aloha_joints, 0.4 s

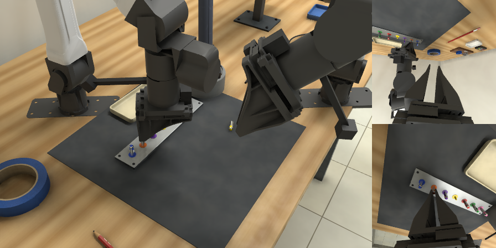R joints 55 -2 126 56 90 -35, 201 -142 33, 0 -1 -100, -100 0 0, 7. L joints 32 5 96 50 45 -65, 339 17 172, -9 -78 -62, 96 -24 17, 18. Camera 728 -98 530, -74 6 -67, 7 100 1
[0.560, 0.096, 1.669, 0.881, 0.789, -1.132, 0.24, 0.965, -0.033, 2.207, 0.973, 1.575, -0.609, 0.09]

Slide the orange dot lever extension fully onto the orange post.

[0.560, 0.096, 1.669, 0.881, 0.789, -1.133, 0.24, 0.968, -0.033, 2.210, 0.970, 1.579, -0.607, 0.26]
